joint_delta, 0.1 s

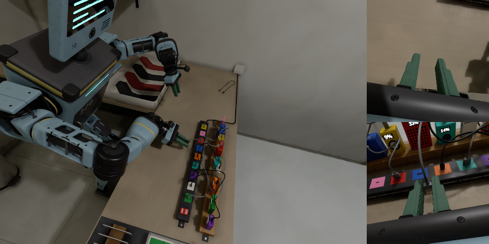R joints 115 13 -113 104 16 -84 -70, 595 -16 70, 90 -1 -44, 0 -100 2, 14. L joints 117 56 -76 127 80 -93 -117, 470 233 170, 31 -2 -95, -9 -100 -1, 26. Torso joints 380. Base. Camera 637 -519 767, -10 67 -73, 97 24 9

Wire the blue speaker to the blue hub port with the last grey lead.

R502465498431522517459486
